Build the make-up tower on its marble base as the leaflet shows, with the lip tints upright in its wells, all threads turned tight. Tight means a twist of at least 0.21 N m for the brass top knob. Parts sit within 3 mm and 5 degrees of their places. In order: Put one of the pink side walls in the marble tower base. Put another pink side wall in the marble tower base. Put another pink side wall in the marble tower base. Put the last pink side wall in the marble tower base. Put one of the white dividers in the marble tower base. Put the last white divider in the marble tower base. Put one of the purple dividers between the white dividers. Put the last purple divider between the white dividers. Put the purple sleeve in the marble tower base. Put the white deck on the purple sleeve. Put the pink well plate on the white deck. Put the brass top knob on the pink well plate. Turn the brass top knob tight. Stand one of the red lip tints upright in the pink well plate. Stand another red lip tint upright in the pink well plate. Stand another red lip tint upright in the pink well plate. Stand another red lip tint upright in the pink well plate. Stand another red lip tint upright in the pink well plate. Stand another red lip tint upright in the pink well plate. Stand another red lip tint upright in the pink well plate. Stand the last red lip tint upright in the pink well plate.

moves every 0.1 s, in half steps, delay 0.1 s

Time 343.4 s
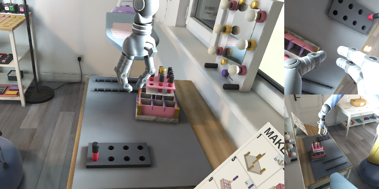C530 R502599420495600498408495460024t500476677i515523678m485522679e414445408

R453524411499530502500
R451524411498528499500
R450522413498528499500
R451522411500530500500
R451522411499530502500
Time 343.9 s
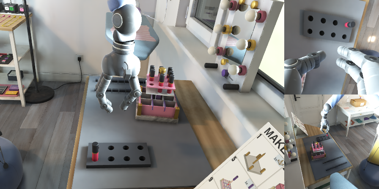C530 R491605398495600499401495484024t500476677i515523678m485522679e404448394

R453530416497528501500
R457540423497524501500
R466546441500518500500
R481542469500510500500
R492530491498504499500
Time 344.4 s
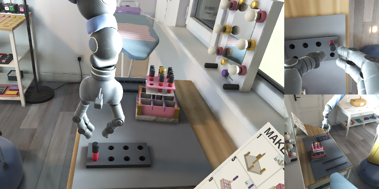C530 R481617381494600501400494503024t500476677i515523678m485522679e401454385

R498514499
R497502501
R497498501
hold
hold
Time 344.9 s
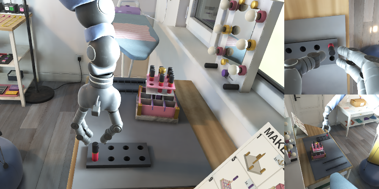C530 R481619380494600500400494504024t500476677i515523678m485522679e402455385

hold
hold
R499496502
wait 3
R497512501
R497526501502500501500
R499534502
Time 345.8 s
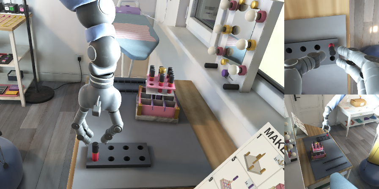C530 R481622381494600500400494503024t500476677i515523678m485522679e403457384

R500530500
R498516499
hold
hold
R497496501t500505500i500496500m500495500
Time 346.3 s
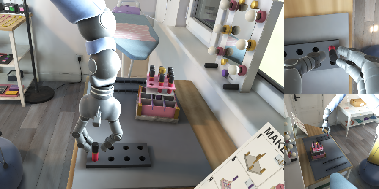C530 R481626381494600501400494503024t500476677i515523678m485522679e405460384

Ri500495500m500494500
Rt500505500i500495500m500494500
Rt500505500i500495500m500494500
Rt500505500i500495500m500494500
Rt500505500i500495500m500494500
